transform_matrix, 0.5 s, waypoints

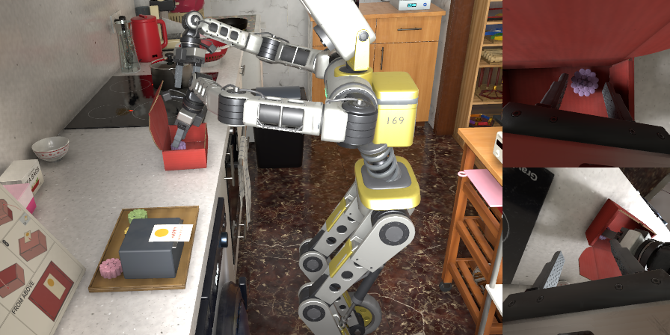R 567 -225 173, 13 38 -92, -79 59 13, 76. L 574 -83 39, 44 -4 -90, -10 -100 0, 57. Base. Camera 174 1309 684, 11 -88 -47, -99 -10 -5
right matrix: -0.596 -0.793 0.128 0.567 -0.710 0.594 0.378 -0.225 -0.376 0.134 -0.917 0.173; gripper: 0.076
left matrix: 0.894 -0.097 0.438 0.574 -0.088 -0.995 -0.041 -0.083 0.440 -0.002 -0.898 0.039; gripper: 0.057
base: 0.000 0.000 0.000

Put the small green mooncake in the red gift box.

right matrix: -0.595 -0.793 0.129 0.567 -0.710 0.594 0.378 -0.226 -0.377 0.134 -0.917 0.174
left matrix: 0.894 -0.092 0.439 0.537 -0.086 -0.996 -0.033 -0.009 0.440 -0.009 -0.898 0.118
